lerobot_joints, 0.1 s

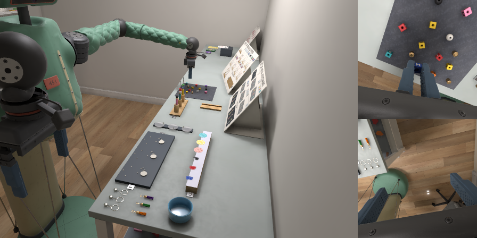R joints 18 109 -5 123 112 -91 30, 507 -537 1192, 0 0 -100, 0 -100 0, 110. L joints 77 96 -83 103 -91 84 20, 558 754 949, 0 0 -100, 20 -98 0, 12. Torso joints 653. Base. Camera 834 -859 1526, -18 86 -48, 97 23 4
{"right_j1.pos": 18.3, "right_j2.pos": 108.5, "right_j3.pos": -5.3, "right_j4.pos": 123.3, "right_j5.pos": 112.3, "right_j6.pos": -91.4, "right_j7.pos": 29.8, "right_grip.pos": 100, "left_j1.pos": 77.4, "left_j2.pos": 95.5, "left_j3.pos": -83.1, "left_j4.pos": 103.4, "left_j5.pos": -90.5, "left_j6.pos": 83.9, "left_j7.pos": 19.7, "left_grip.pos": 11, "t1.pos": 653.2, "forward.pos": 0.0, "left.pos": 0.0, "turn_left.pos": 0.0}

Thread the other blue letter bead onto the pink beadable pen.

{"right_j1.pos": 18.2, "right_j2.pos": 108.6, "right_j3.pos": -5.2, "right_j4.pos": 123.3, "right_j5.pos": 112.3, "right_j6.pos": -91.4, "right_j7.pos": 29.8, "right_grip.pos": 100, "left_j1.pos": 78.1, "left_j2.pos": 95.1, "left_j3.pos": -80.3, "left_j4.pos": 108.1, "left_j5.pos": -89.8, "left_j6.pos": 87.5, "left_j7.pos": 23.3, "left_grip.pos": 9, "t1.pos": 653.1, "forward.pos": 0.0, "left.pos": 0.0, "turn_left.pos": 0.0}
